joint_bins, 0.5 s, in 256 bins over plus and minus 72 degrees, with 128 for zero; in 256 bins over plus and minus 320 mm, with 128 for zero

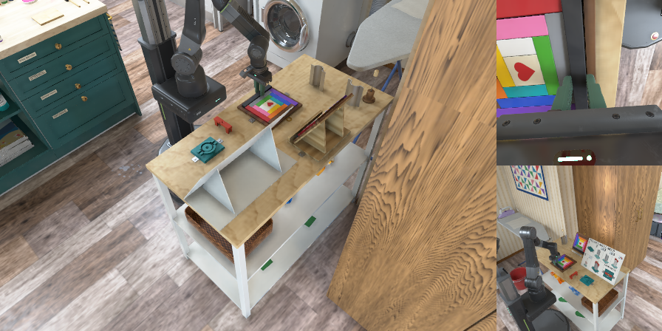R joints -30 23 110 2 45 119, 395 126 878, 0 3 -100, -100 1 0, 21. Torso joints 393. Base. Camera 1271 -834 1949, -45 44 -78, 73 68 -4

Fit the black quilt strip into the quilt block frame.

127 129 129 126 127 130 34 128 128 128 128
